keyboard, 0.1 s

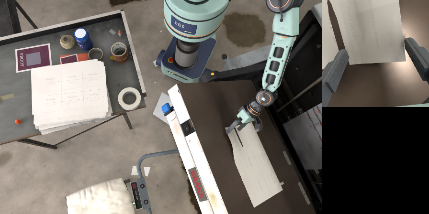R 338 1222 246, -42 78 -47, -77 -57 -27, 80. Camera 1381, 0 96 28, 100 0 0

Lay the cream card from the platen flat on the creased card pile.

> d5 r3 w3
